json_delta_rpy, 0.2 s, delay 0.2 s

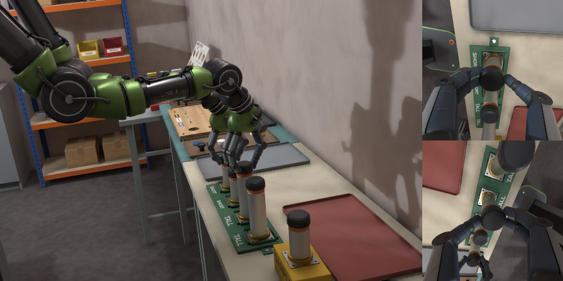R 628 -16 996, -11 -6 -99, -87 -48 13, 36, tips 0 -27 145, 12 26 146, -12 26 146. L 606 179 946, -3 0 -100, 100 7 -3, 36, tips 0 27 145, 12 -26 147, -12 -27 147. Base. Camera 501 -1073 1439, 5 94 -33, 99 -9 -10

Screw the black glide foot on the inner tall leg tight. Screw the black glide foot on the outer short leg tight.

{"right": {"position": {"x": -0.8, "y": 0.4, "z": 0.1}, "rotation": {"roll": 0.3, "pitch": 0.3, "yaw": 21.9}, "grip": 0.35, "thumb": {"thumb_x": 0.0, "thumb_y": -1.7, "thumb_z": 0.0}, "index": {"index_x": 0.0, "index_y": 1.6, "index_z": 0.0}, "middle": {"middle_x": 0.0, "middle_y": 3.1, "middle_z": 0.0}}, "left": {"position": {"x": 0.0, "y": 0.1, "z": 0.5}, "rotation": {"roll": -0.1, "pitch": 0.1, "yaw": 21.8}, "grip": 0.36, "thumb": {"thumb_x": 0.0, "thumb_y": 3.2, "thumb_z": 0.1}, "index": {"index_x": 0.0, "index_y": -3.3, "index_z": 0.2}, "middle": {"middle_x": 0.0, "middle_y": -3.5, "middle_z": 0.2}}}
